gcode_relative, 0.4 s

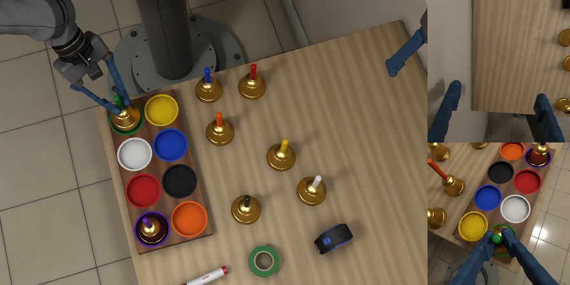R 465 -201 102, 44 23 -87, 47 -88 0, 11. L 652 368 242, 0 0 -100, -16 -99 0, 124. Camera 976 -143 1199, -31 8 -95, 35 94 -3

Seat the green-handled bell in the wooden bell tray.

T1 G91 G1 X0.5 Y-0.8 Z-8.5 A0.0 B0.0 C0.0 S0.0
T2 G91 G1 X0.1 Y0.0 Z0.0
